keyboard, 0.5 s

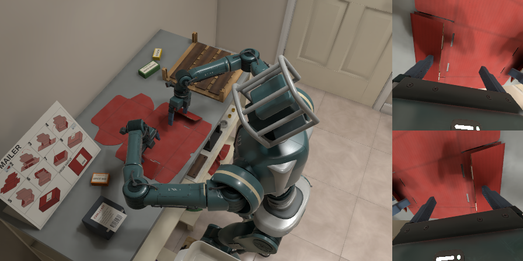R -88 1304 1094, -15 96 -22, 52 27 81, 110. L -206 1305 912, 13 97 20, 54 -24 81, 110. Base. Camera 1365, 0 79 61, 100 0 0

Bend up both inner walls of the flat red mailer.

R> d34 r15 w59 x10 L> a41 r14 s54 x10
